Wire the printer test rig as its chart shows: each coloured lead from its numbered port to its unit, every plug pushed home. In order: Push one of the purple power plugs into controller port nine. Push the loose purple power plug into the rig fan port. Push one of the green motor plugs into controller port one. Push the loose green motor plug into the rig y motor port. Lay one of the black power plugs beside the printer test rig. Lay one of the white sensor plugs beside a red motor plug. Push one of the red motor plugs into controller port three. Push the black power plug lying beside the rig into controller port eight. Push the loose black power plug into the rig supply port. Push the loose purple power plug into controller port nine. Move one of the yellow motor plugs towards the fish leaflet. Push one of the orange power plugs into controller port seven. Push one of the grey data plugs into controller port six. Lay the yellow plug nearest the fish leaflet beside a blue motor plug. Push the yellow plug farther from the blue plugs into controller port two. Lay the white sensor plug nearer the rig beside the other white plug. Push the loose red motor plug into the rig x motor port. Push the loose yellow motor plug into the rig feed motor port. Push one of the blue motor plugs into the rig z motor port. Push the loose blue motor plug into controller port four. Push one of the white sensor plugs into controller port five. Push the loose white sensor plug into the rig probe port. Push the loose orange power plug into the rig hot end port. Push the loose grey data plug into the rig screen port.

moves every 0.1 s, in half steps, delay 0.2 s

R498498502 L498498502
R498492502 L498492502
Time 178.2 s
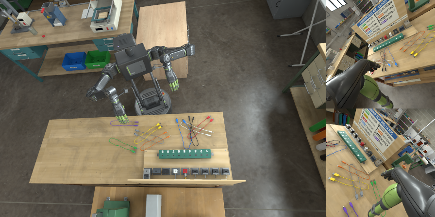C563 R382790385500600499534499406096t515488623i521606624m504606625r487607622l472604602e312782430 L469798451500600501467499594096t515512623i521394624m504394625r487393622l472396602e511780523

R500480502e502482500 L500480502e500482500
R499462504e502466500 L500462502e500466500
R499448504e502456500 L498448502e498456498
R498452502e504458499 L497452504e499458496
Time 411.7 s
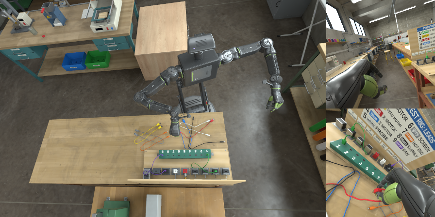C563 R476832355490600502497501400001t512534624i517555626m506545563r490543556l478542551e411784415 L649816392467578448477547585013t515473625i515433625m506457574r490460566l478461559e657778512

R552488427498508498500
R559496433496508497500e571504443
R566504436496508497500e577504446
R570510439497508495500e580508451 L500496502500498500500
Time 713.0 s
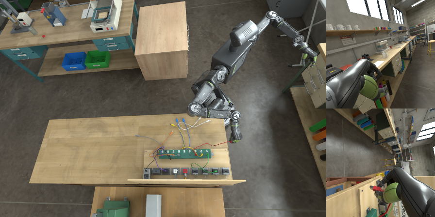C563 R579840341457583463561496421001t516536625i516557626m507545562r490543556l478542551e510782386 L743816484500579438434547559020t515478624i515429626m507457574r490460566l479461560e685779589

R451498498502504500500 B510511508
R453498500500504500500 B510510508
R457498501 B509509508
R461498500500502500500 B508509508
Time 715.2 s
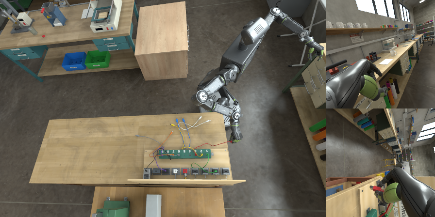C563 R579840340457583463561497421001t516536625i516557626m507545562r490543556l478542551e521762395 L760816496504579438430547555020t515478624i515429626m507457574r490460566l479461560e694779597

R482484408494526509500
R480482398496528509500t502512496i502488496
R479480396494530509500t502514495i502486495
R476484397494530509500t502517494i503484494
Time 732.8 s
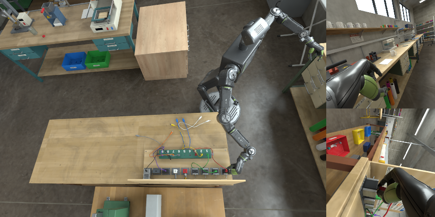C563 R566856290412546488503481402000t511541623i516561626m507545563r490543556l478542551e564808376 L760816496504579438430547555020t515478624i515429626m507457574r490460566l479461560e694779598

R502500502t505517493i504474489
R502496498t502506498i501491497
Rt500499500i500501500
R502496500t500498500i499504500
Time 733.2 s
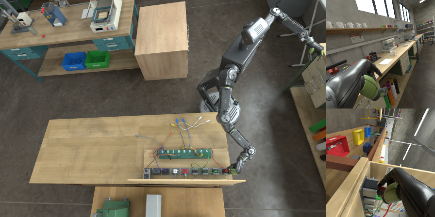C563 R566855290412546489503482402000t511540623i517560626m507545563r490543556l478542551e564808376 L760816496504579438430547555020t515478624i515429626m507457574r490460566l479461560e694779598

R510486502t500496500i499505500
R520478504501500496500t502491500i499506499m500498503r500498503l501498504
R514476503505500485500t503492501i499503499m500499507r500497504l500499503
R502476500510500471500i500500499m500499505r500500505l501498505
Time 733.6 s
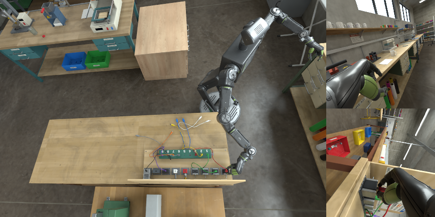C563 R568854290412547489503482402004t511536623i515565626m507545563r490543556l478542551e565808376 L760816496504579438430547555020t515478624i515429626m507457574r490460566l479461560e694779598

R494476499512500464500t502498501m500500503r500500503e457464499
R494478501512498464500m499500502r500500502l500500502e460464498
R496480499512498464500r500500502l500500502
R496480499512498462500m500500502r500500502
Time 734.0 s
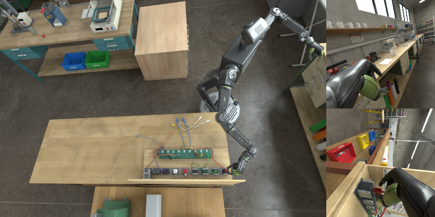C563 R569850290424565492501489401011t514529624i515566625m507543569r490541562l478539556e557801375 L760816496504579438430547555020t515478624i515429626m507457574r490460566l479461560e694779598

R496480499512498462500m500500502r500500502
R496480499511498466500m500500502r500500502l501500502
R496486501506500479500m500500502
Rm500500502r500500502
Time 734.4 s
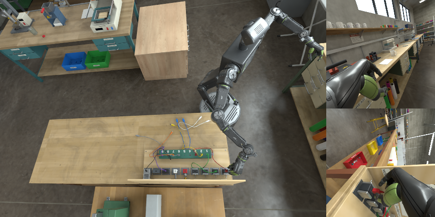C563 R569847289445583498501498400011t515529625i515566625m506543571r490541564l478539558e550796376 L760816496504579438430547555020t515478624i515429626m507457574r490460566l479461560e694779597

R500498502500500498500m500500502r500499501
Rm500501502
hold
hold
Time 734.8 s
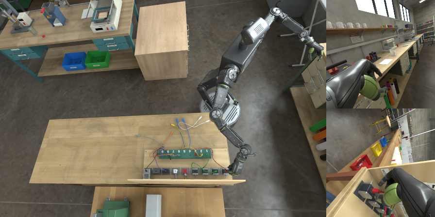C563 R569846289450587500501500400011t515529625i515566625m506543573r490541566l479539559e549795376 L760816496504579438430547555020t515478624i515429626m507457574r490460566l479461560e694779597

hold
hold
R497500504
hold
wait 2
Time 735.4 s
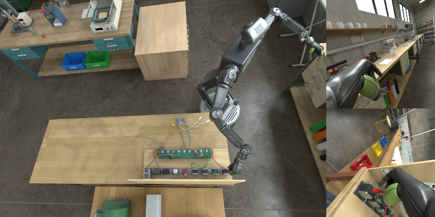C563 R569847289450587499501500400011t515529625i515566625m506544574r490540566l479539559e549795377 L760816496504579438430547555020t515478624i515429626m507457574r490460566l479461560e694779597

R494492499t501504499i500498499
R489490496t501513496i501489497m500500498r500500498l500500499
R485490495t501505499i500497500m500500499r500500501l500499500
R484494499t501511496i501490497m500500498r500500498l500500499
Rt502518493i503483493m500500497r500500497l501500497
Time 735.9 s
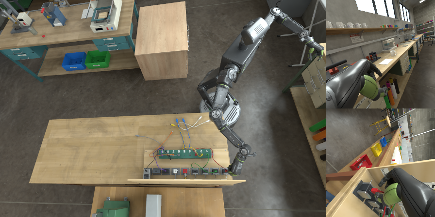C563 R568846289450587500501500400000t515536623i516560624m507544573r490540565l479539559e548794377 L760816496504579438430547555020t515478624i515429626m507457574r490460566l479461560e694779597

Rt500497501i500501500m500500501r500500501l500500501
Rt500502500i500497500m500500499r500501500l500500499
Rt499489504i498508504m500500502r500500502l500500502
Ri499507503m500500502r500500501
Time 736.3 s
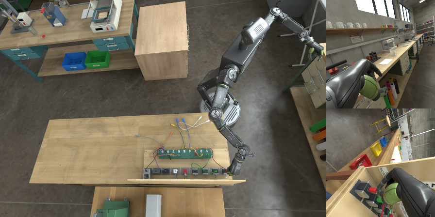C563 R566845289450587499501500400000t516543621i517554622m507544572r490540564l479539557e547794377 L760816496504579438430547555020t515478624i515429626m507457574r490460566l479461560e694779597

Ri499507502
R498496502t500504500i501496500
R500496502
R500496502t500506500
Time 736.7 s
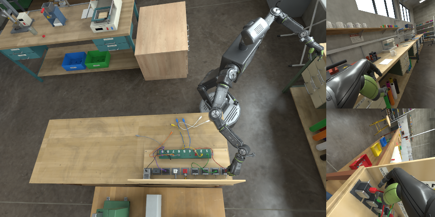C563 R566845289450587499501500400005t515533624i516562626m507544574r490540566l479539559e547794377 L760816496504579438430547555020t515478624i515429626m507457574r490460566l479461560e694779597

Rt500504500i500495500
R500496502t500503500i500496500
Rt500504500i500495500
Rt500503499i501496499m500500499
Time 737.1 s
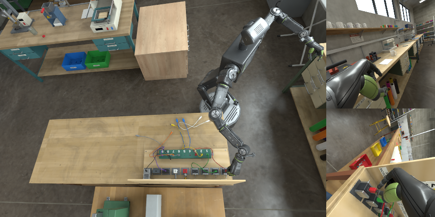C563 R566845289450587499501500400000t515539624i516556626m507544574r490540566l479539559e547794377 L760816496504579438430547555020t515478624i515429626m507457574r490460566l479461560e694779597

Rt500506498i501493498m500500497r500500497l500501498
R500498502t500507498i501493498l501500497
R500500502m500500497r500500497l501500497
Rm500500497r500500497l500500498
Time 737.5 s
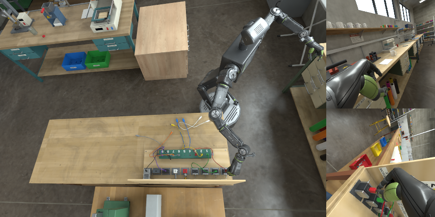C563 R566845289450587499501500400000t515541624i517552626m507544572r490540564l478540558e547794377 L760816496504579438430547555020t515478624i515429626m507457574r490460566l479461560e694779597

Rt501507498i501493498m500500497l500501498
R500498502m500500497r500501498l500501498
Rm500500497r500501498
Ri501494498
Rt501506498i501495498m499500500
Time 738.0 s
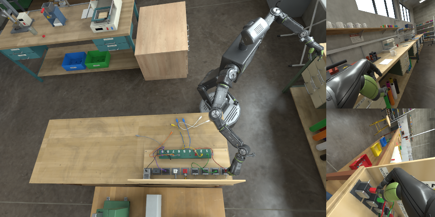C563 R567845289450587499501500400000t515541625i517552626m507544567r490541560l479540554e548794377 L760816496504579438430547555020t515478624i515429626m507457574r490460566l479461560e694779597

Rt501505498i501496498m500500501r500500501l500500501
R500496502
Rm500500501
Ri501495499
R500498502t500504499
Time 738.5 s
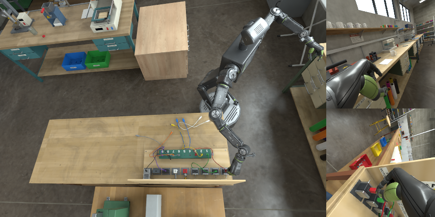C563 R567845289450587500501500400000t515541624i517553625m507544567r490541561l478540555e548794377 L760816496504579438430547555020t515478624i515429626m507457574r490460566l479461560e694779597

Ri501495499
hold
Rt500500499i500500499m500500502r500500501l501499501
Rt500492499i499508500m500500504r500500502l500500502
Rt500488499i498517501m500500506r500500504l500500502
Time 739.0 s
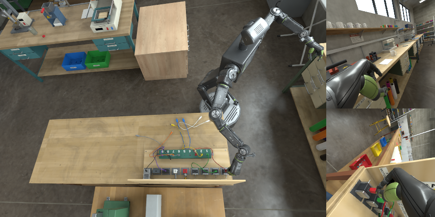C563 R567845289450587499501500400000t515541624i517552626m506544568r490541561l478540555e548794377 L760816496504579438430547555020t515478624i515429626m507457574r490460566l479461560e694779597

Rt500489500i498513500l500500502
Ri499507499m500500502l500500502
Ri499501499r500500502
Rt500500501l500500501
